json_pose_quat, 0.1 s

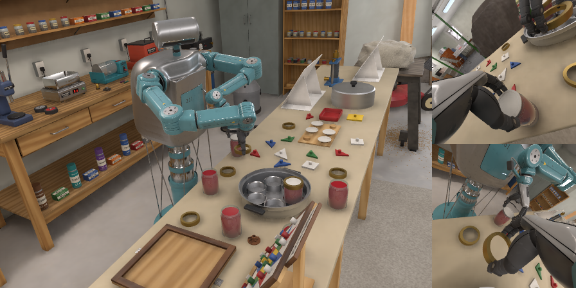R 499 -199 150, 0 0 -100, -50 87 0, 65, tips 15 5 124, 24 86 125, 6 86 125. L 380 -16 106, 0 0 -100, -97 -25 0, 63, tips 15 -7 124, 24 -85 125, 6 -85 125. Base. Camera 1085 -1378 818, -47 77 -44, 87 48 -8
{"right": {"position": [0.499, -0.199, 0.150], "rotation": [0.002, -0.257, 0.966, 0.002], "gripper": 0.065, "thumb": [0.015, 0.005, 0.124], "index": [0.024, 0.086, 0.125], "middle": [0.006, 0.086, 0.125]}, "left": {"position": [0.380, -0.016, 0.106], "rotation": [0.000, -0.792, 0.611, 0.000], "gripper": 0.063, "thumb": [0.015, -0.007, 0.124], "index": [0.024, -0.085, 0.125], "middle": [0.006, -0.085, 0.125]}, "base": [0.000, 0.000, 0.000]}

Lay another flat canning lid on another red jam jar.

{"right": {"gripper": 0.050, "thumb": [0.017, 0.041, 0.118], "index": [0.022, 0.066, 0.123], "middle": [0.007, 0.068, 0.122]}, "left": {"position": [0.380, -0.016, 0.105], "gripper": 0.061}}
